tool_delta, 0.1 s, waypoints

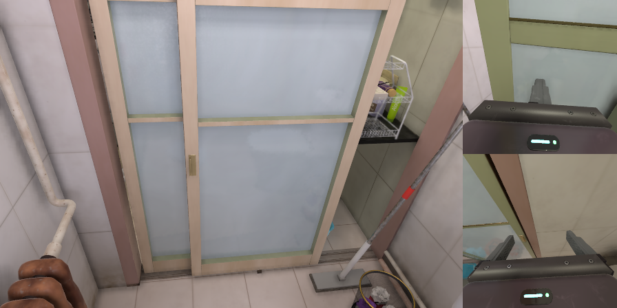R -593 359 1254, 11 57 -82, -99 0 -14, 109. L 469 213 1147, 26 0 -97, -97 0 -26, 0. Camera 1556, 2 56 83, 100 -4 0

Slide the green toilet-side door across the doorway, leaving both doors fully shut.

R500502502501500500500 L501546507495500500505
